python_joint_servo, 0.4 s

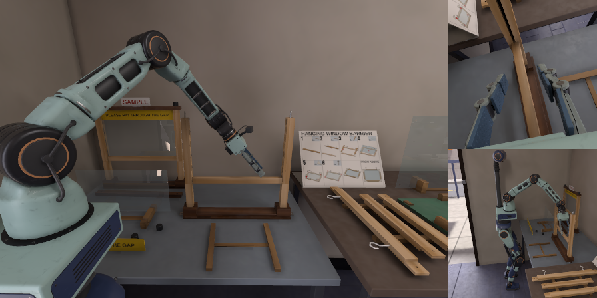R joints 29 50 -6 85 -55 35 -80, 507 -493 226, 0 -64 -77, -100 -1 1, 56. Torso joints 403. Base. Camera -335 -364 582, 95 2 -30, 2 -100 -1
arm.servo_j([0.507, 0.877, -0.111, 1.476, -0.958, 0.616, -1.388])
arm.gripper.move(0.056)
torso.move(0.403)
base.move(0.000, 0.000, 0.000)

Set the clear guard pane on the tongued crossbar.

arm.servo_j([0.407, 0.619, -0.175, 1.787, -1.046, 0.578, -1.288])
